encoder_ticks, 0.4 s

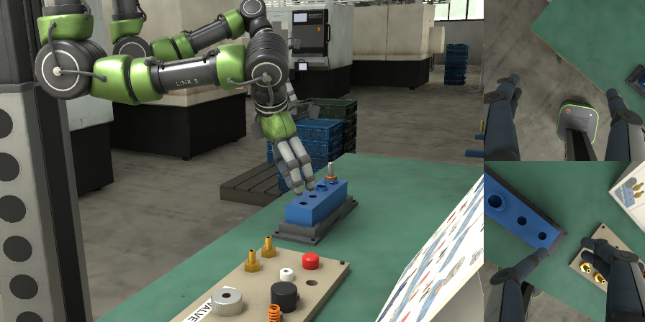R joints 9 -6 103 31 -96 64, 474 -240 117, 30 -14 -94, 22 -95 21, 50, tips 0 -34 145, 12 33 147, -12 33 147. L joints 12 -4 116 40 -95 84, 506 236 219, 37 7 -93, 8 -100 -4, 126, tips 0 75 145, 12 -74 147, -12 -74 147. Torso joints 831. Base. Camera 376 -1107 397, 0 97 -26, 100 -1 -3
2156,1983,3219,2405,960,2780,50,0,-34,145,12,33,147,-12,33,147,2182,2003,3367,2505,973,3005,126,0,75,145,12,-74,147,-12,-74,147,831,0,0,2048

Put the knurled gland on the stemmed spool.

2220,1966,3229,2183,804,2388,50,0,-34,145,12,33,147,-12,33,147,2182,2003,3367,2505,973,3005,126,0,75,145,12,-74,147,-12,-74,147,831,0,0,2048
